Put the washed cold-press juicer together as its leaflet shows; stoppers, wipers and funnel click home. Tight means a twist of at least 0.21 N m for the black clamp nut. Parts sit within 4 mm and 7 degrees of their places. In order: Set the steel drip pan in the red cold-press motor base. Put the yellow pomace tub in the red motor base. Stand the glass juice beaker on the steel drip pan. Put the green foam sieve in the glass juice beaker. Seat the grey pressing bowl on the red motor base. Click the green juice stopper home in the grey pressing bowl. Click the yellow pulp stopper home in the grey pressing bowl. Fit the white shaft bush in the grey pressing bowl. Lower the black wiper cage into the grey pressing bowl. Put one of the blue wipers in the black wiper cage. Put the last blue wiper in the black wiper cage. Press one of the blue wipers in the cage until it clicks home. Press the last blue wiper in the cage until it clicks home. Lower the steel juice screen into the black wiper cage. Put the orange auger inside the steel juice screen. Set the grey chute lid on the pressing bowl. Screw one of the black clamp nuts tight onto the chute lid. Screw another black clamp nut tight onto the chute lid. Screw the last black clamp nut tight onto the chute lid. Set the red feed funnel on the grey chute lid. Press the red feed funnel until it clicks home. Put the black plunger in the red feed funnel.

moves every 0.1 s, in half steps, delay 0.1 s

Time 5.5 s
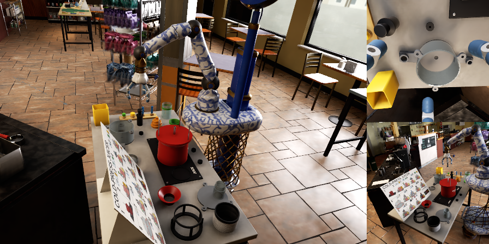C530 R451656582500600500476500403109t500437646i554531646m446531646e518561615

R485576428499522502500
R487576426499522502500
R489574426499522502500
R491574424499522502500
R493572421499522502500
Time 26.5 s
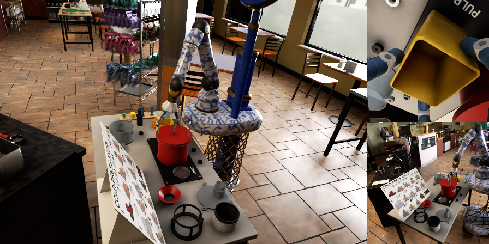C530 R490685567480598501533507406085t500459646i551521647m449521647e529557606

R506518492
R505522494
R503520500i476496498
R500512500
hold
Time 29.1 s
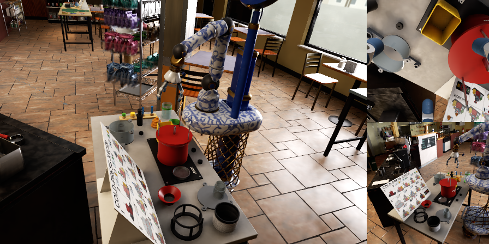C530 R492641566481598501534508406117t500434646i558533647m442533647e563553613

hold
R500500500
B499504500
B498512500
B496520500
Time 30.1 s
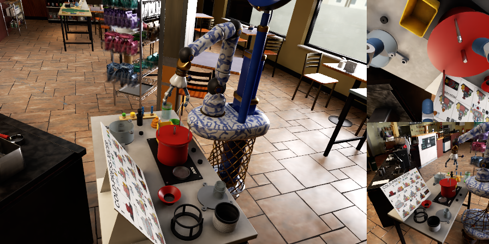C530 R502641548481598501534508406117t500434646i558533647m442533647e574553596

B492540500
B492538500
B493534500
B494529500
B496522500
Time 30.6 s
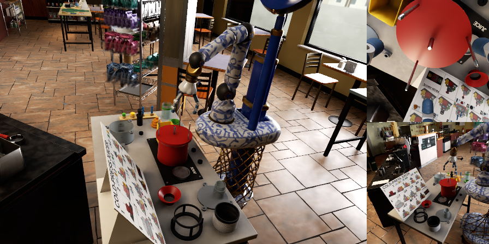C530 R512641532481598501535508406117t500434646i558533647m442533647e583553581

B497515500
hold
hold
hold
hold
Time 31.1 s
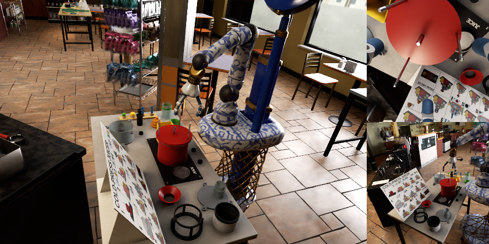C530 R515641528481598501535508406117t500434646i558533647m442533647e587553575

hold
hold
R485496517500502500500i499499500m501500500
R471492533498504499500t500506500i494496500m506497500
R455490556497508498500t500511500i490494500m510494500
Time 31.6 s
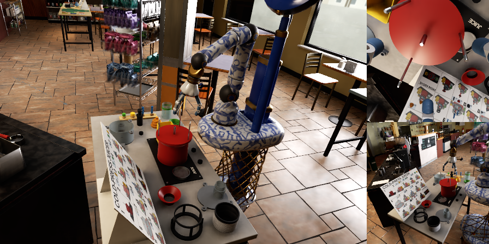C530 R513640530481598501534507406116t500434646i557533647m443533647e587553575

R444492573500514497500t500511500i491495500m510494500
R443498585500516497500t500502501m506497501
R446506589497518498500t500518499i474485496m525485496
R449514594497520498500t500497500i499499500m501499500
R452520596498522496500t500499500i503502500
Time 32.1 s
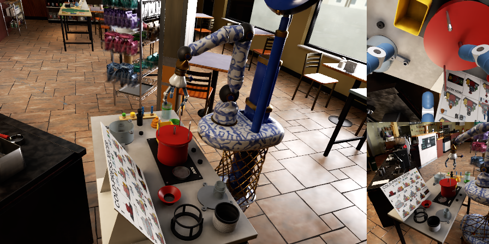C530 R497640554485599500519503402071t500452647i536520646m464520646e580552576

R460524597498522496500t500496500i510506501m490506501
R465530596498522496500t500500499i505503500m495503500
R470534597498522496500
R474538597499524494500t500499500
R480542596501524496500m499501500
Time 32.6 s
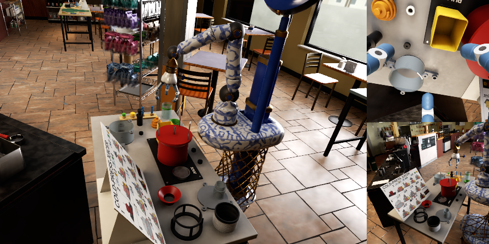C530 R487649581490599500497500400091t500446646i546527647m454526647e567553580

R484544594500522497500
R488546595500522497500
R492548596501522496500
R498548595499522494500
R502550596500522497500
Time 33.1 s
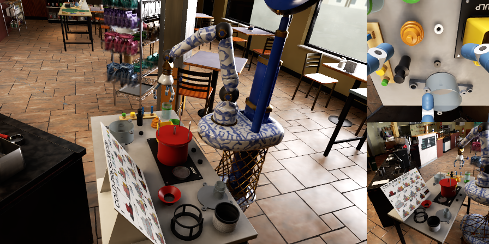C530 R485661605494600500478499402092t500446647i546527647m454527647e556555585

R506550594500520497500
R510550591501518496500
R515550592502516497500
R518550592502514497500e470526552
R521544584501512498500e475526551
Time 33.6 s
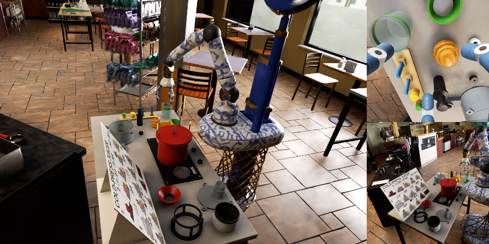C530 R488676634499600500461500408092t500446647i546527647m454527647e542563600

R520538574501510498500
R519528553501508498500
R513518534
R505508516
R502502504
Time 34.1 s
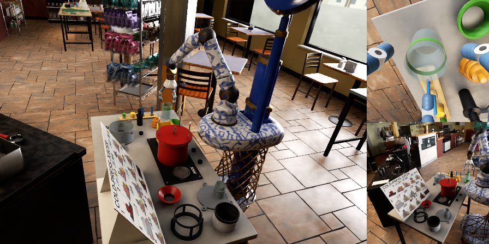C530 R492683647500600500455500410092t500446647i546527647m454527647e539567607

hold
hold
R488516499
R480532498
R481538499
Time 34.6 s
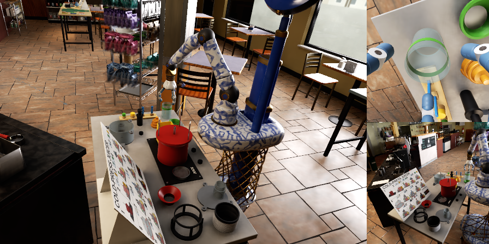C530 R490687647500600500456500410092t500446647i546527647m454527647e536569609

R488540499
R494538501
R498532499
R500518500
hold
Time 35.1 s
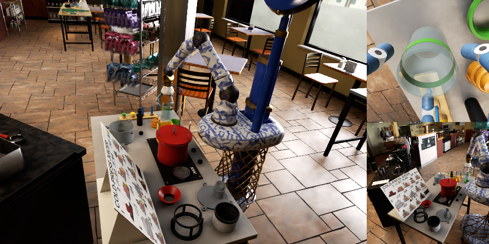C530 R488696647500600500456500410092t500446647i546527647m454527647e532574612

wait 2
Rt500505500i496498500m504498500
hold
Rt500505500i496498500m504498500
Rt500505500i496497500m504497500
Rt500505500i496497500m504497500
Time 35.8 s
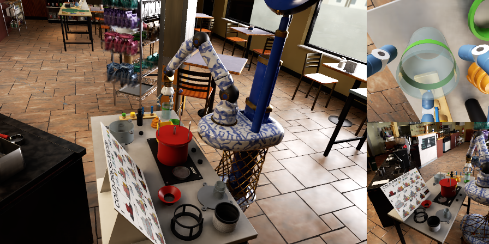C530 R488696647500600501456500410084t500450647i543525647m457525647e532574612

Rt500505500i496497500m504497500
Rt500505500i496498500m504498500
Rt500505500i495498500m505498500
Rt500505500i495498500m505498500
Rt500499500i499500500m505497500
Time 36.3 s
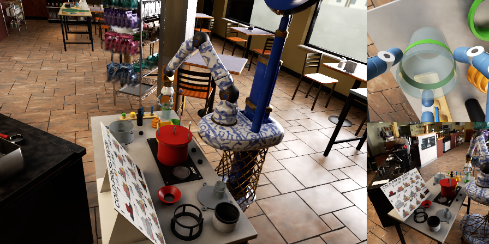C530 R488696647500600501456500410070t500457647i538522647m462522647e532574612

Rt500501500i499499500m501499500
Rt500509498i489493497m511494497
Rt500518496i479487494m520489494
Rt500522493i473484490m526485490
R498486499t500521494
R496462499
R490438493
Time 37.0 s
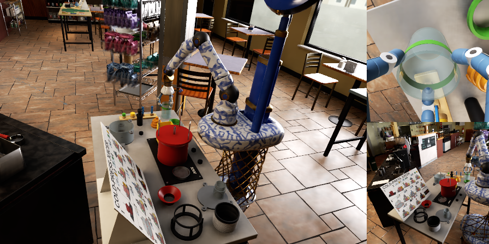C530 R488694647500600501456500410065t500460646i535521646m466520646e532573611

R479416485500502500500
R474406474
R478404462
R481406452
R485412442
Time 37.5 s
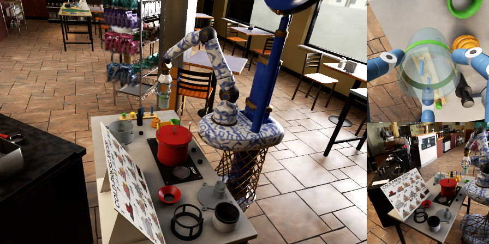C530 R483670639499600501455500411065t500460646i535521646m466520646e540565602

R488418435
R490424429
R495430422
R499432416
R502438412
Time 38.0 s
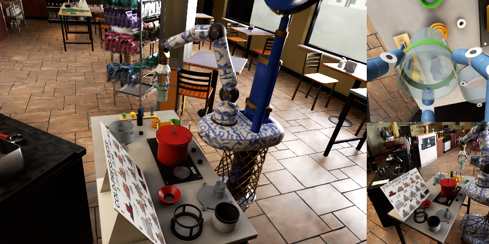C530 R480649620499600501455500411065t500460646i536521646m466520646e550558591

R501444410498502499500
R504450406
R508454404i475483491
R512458402
R512462402
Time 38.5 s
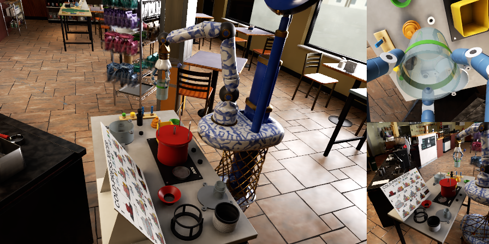C530 R482634594499600501454500411065t500460646i536521646m466520646e560554583

R513466401500502500500
R514470399
R517472398
R519476398497502500500
R521482399
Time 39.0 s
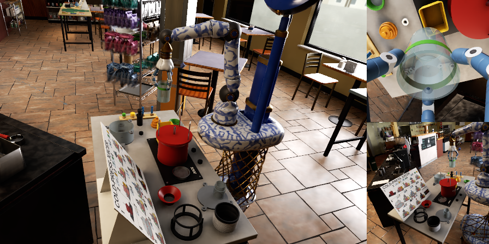C530 R487625563499600501452500412065t500460646i536521646m466520646e567553578

R522486398
R522490398498500499500
R525494397
R528500397498502499500
R529506398
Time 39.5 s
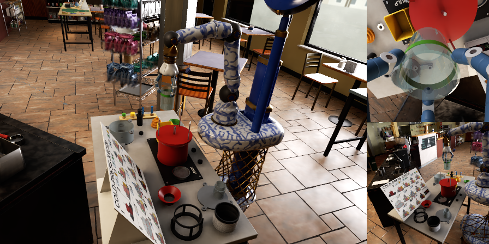C530 R493623537499600500452500412065t500460646i536521646m466520646e566553575

R532512402
R534520401
R536528405
R539538412498502499500
R542550422
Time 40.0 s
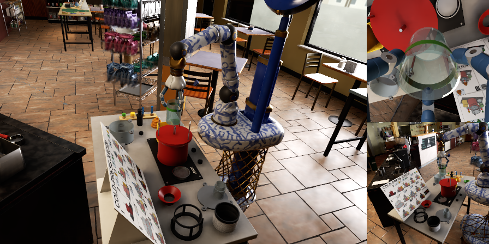C530 R504630508500600500450500413065t500460646i536521646m466520646e558556567

R545562431
R545572448
R545582468
R536586484
R521584495
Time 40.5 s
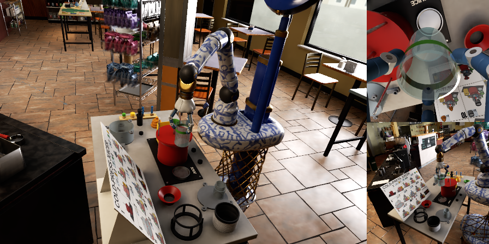C530 R516652495500600500450500413065t500460646i536521646m466520646e553558561

R509584501
R503590502
R502592501m523485491
R500592500e457528474
R499580502
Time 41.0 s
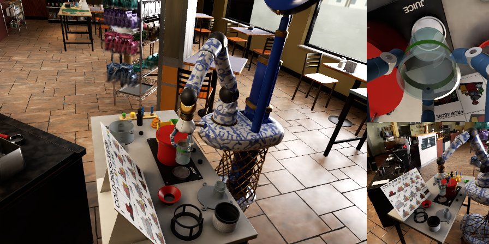C530 R517677495500600500450500413065t500460646i536521646m466520646e543564553

R500560503
R502536501
R500514500
R500502500
hold
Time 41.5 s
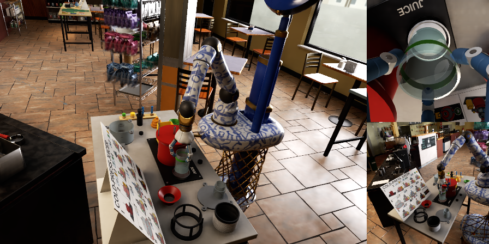C530 R517687495500600500450500413065t500460646i536521646m466520646e539568550

hold
R500510500
R502522501
R502528501
R500526500
R500516500
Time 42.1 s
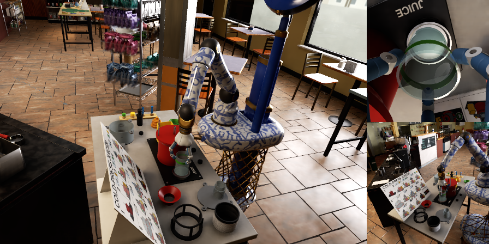C530 R517691495500600500450500413065t500460646i536521646m466520646e538570548

hold
hold
Rt500516496i481487494m518489495
R500496500t500505499i493495499m506496499
Rt500499500i501500500m499500500
R500492500t500499500i501501500m499501500
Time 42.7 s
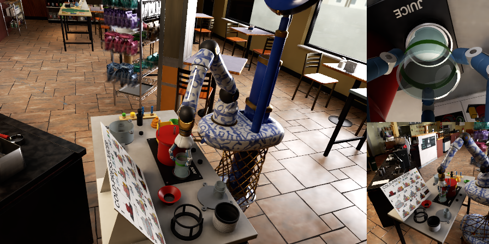C530 R517693495500600499450500413067t500458646i537521647m465520647e537570547

R502474501t500499500i501501500m499501500
R500452500t500498500i501501500m499501500
R489434502t500495500i504502500m495503500
R475422504500500500500t500489500i510505500m490506500
R469412512t500488500i511506500m488507500
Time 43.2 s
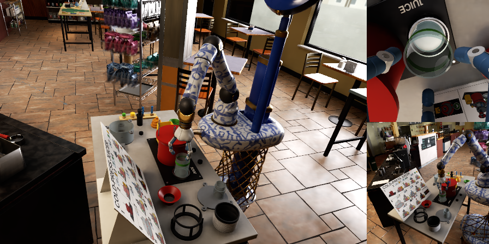C530 R514679496500600499450499413079t500452647i541524647m460524647e542565553

R466406520t500491500m491505500
R465408531
R464412543
R465418559
R467426570
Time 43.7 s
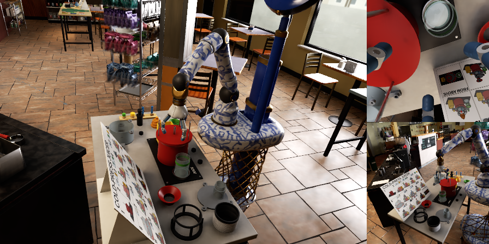C530 R506656504500600499450499413097t500444647i549528647m451529647e549559562

R470440579
R473454589
R478466598
R481478602
R487490604
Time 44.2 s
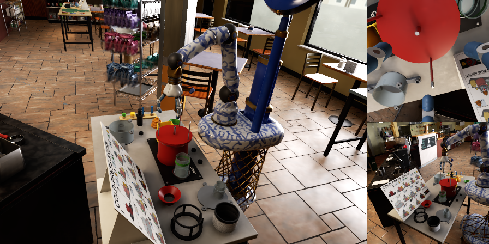C530 R498642528500600499450499413097t500443647i549528647m451529647e561554572

R490502606
R493512606
R495520603
R499528600
R502536600502500501500
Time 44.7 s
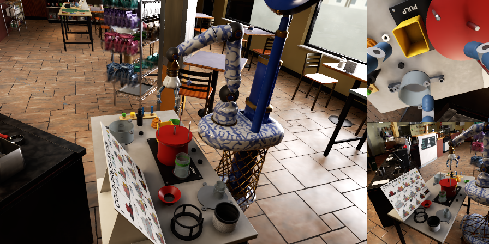C530 R496646559500600499450499413097t500443647i549528647m451529647e569553577

R504544597
R506548594
R507554589
R509558586
R512562583
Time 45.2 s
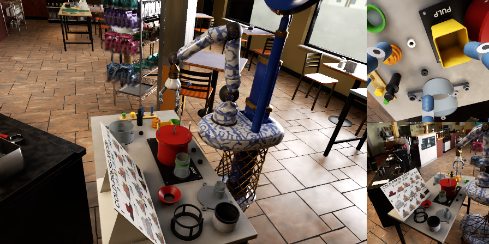C530 R497658583499600499450499413097t500443647i549528647m451529647e568553580

R513566581
R517570576
R516576573
R517578569
R519580566
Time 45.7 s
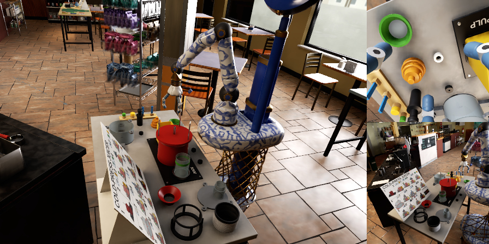C530 R502680606500600499451499413097t500443647i549528647m451529647e553557588

R521582560
R520580554
R517566542
R513550529
R509534519
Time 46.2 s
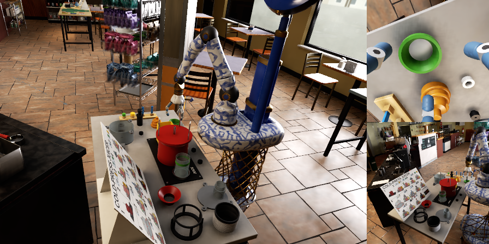C530 R506698619500600500451499413097t500443647i549528647m451529647e541563599

R505524514
R503512507
hold
R501500498
hold
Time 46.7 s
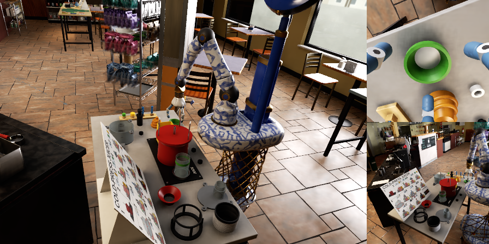C530 R508703622499600500451500413097t500443647i549528647m451529647e537567603

R497502500
R487520501
R477538501
R480544500
R491540499
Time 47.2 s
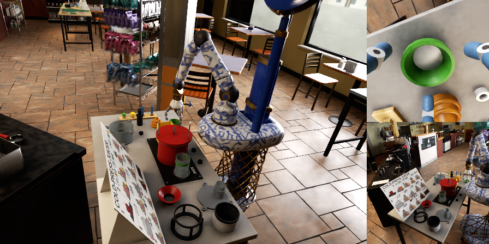C530 R504710622500600500450500413097t500443647i549528647m451529647e531572606

R497524498
R497506500502500501500
hold
hold
Rt500504500i498499500m502498500
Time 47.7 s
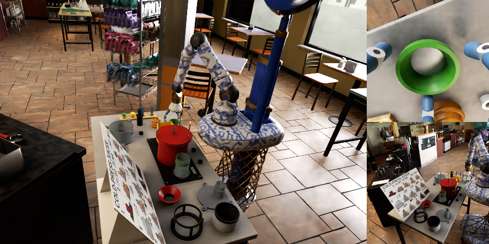C530 R503713622499600501450500413097t500444647i549528647m451529647e528574607

Rt500506500i496498500m504497500
hold
Ri496498500m504498500
Rt500504500i496498500m504498500
Rt500504500i496498500m504498500
Rt500504500i496498500m504498500
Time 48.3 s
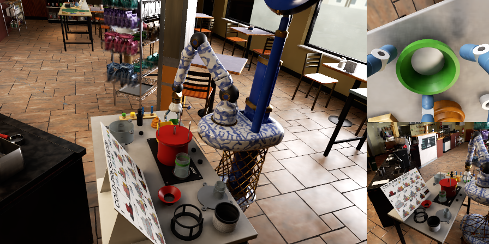C530 R503713622499600501450500413083t500452647i544525647m457525647e529574607

Rt500505500i496497500m504497500
Rt500505500i496497500m504497500
Rt500505500i496497500m504497500
Rt500501500i499500500m501500500
Rt500503499i495497499m505497499
R500496500t500504499i494496499m506497499
R500476500t500505499i493496499m507496499
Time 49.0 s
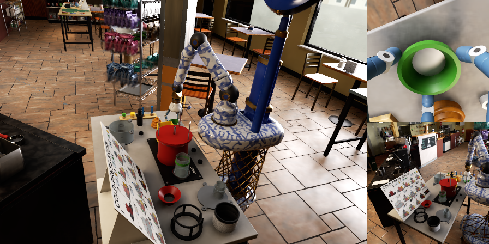C530 R503713622499600501450500413075t500456647i540523647m461523647e529574607

R501454498
R501436498m506497499
R498428499
R488434496
R477444488
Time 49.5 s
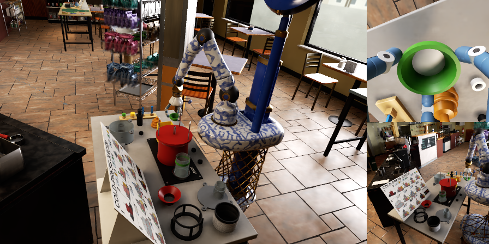C530 R503699621499600501450500413072t500457646i539523646m462522646e538566601

R467440471
R464430454
R469428438
R476432428
R481436420
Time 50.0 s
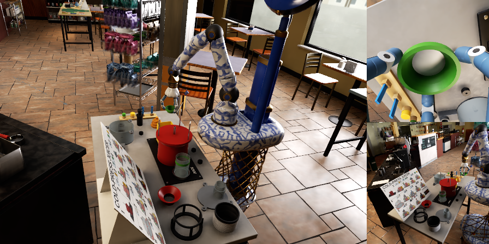C530 R495679609499600501450500413072t500457646i539523646m462521646e550558588

R487442416
R489446413
R493448411
R497450409
R500454408
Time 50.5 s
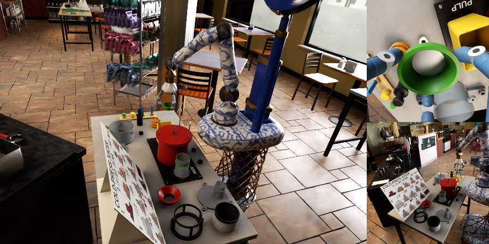C530 R492665588499600501450500413071t500457646i539523646m463521646e558555582

R501458407
R503460404
R506462403
R506464403
R510468401
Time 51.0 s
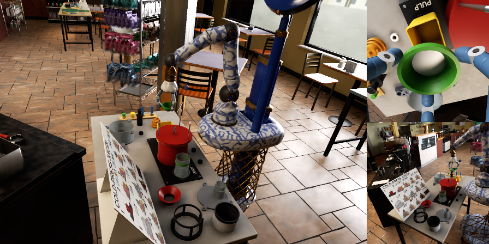C530 R493653561499600501450500413071t500457646i539522647m463521646e564554577

R513472401
R514476402i495496499m504498500
R515480400
R520484401
R524488399
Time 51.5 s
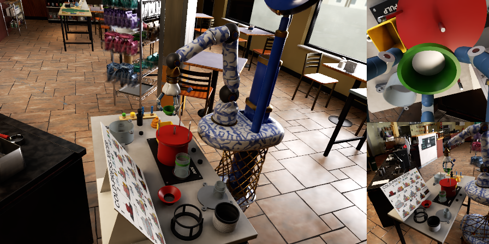C530 R497646534499600501450500413071t500457646i539522646m463521646e562554573

R527498401
R529506402
R537520408
R544534416
R548552434e473514473
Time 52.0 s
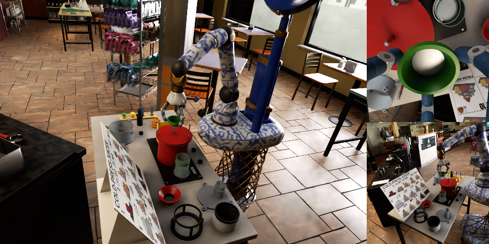C530 R505647507499600500450500413071t500457646i539522646m462521647e555557565

R548568451e476512475
R538572475
R526572492498500499500
R513576499
R504580501
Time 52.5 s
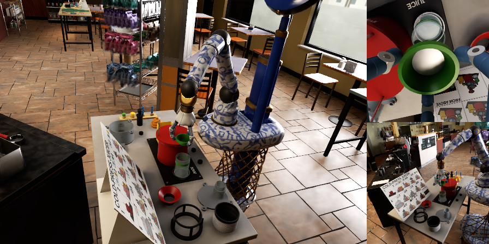C530 R516664495500600500450500413071t500457646i539522646m462521647e549560557

R502568501
R500548503
R500524500
hold
R499500502
